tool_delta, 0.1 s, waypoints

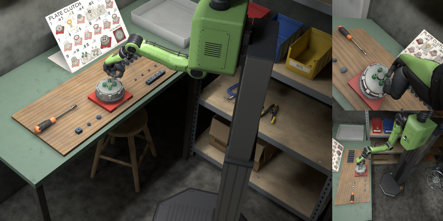R -184 1327 1609, 4 100 -6, -90 6 43, 0, tips 17 35 107, 19 55 108, 7 45 63, -10 43 56. Base. Camera 2317, 3 69 73, 100 -4 0

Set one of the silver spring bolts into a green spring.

R501502508490499494499t500505497i501495497m500500500r500500501
